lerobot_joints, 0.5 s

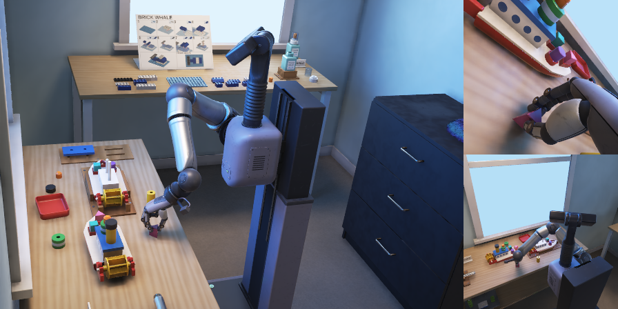R joints 128 -16 60 99 94 71 -52, 404 159 30, 0 -1 -100, 94 -34 0, 12, tips 12 24 104, 20 47 106, 5 51 105, -8 34 53. Torso joints 624. Base. Camera 757 1561 1063, -34 -82 -46, -94 33 11
{"j1.pos": 128.3, "j2.pos": -15.6, "j3.pos": 60.4, "j4.pos": 98.7, "j5.pos": 93.7, "j6.pos": 70.7, "j7.pos": -52.2, "grip.pos": 15, "thumb_x.pos": 11.7, "thumb_y.pos": 24.3, "thumb_z.pos": 104.0, "index_x.pos": 20.4, "index_y.pos": 46.9, "index_z.pos": 105.9, "middle_x.pos": 4.6, "middle_y.pos": 51.1, "middle_z.pos": 104.8, "ring_x.pos": -8.4, "ring_y.pos": 33.6, "ring_z.pos": 52.6, "t1.pos": 623.8, "forward.pos": 0.0, "left.pos": 0.0, "turn_left.pos": 0.0}

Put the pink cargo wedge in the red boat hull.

{"j1.pos": 130.1, "j2.pos": -13.6, "j3.pos": 61.7, "j4.pos": 99.5, "j5.pos": 95.5, "j6.pos": 72.3, "j7.pos": -53.0, "grip.pos": 0, "thumb_x.pos": 13.6, "thumb_y.pos": 31.9, "thumb_z.pos": 102.1, "index_x.pos": 18.8, "index_y.pos": 41.9, "index_z.pos": 103.7, "middle_x.pos": 4.8, "middle_y.pos": 48.1, "middle_z.pos": 103.8, "ring_x.pos": -8.3, "ring_y.pos": 33.7, "ring_z.pos": 49.6, "t1.pos": 623.8, "forward.pos": 0.1, "left.pos": 0.2, "turn_left.pos": 0.0}
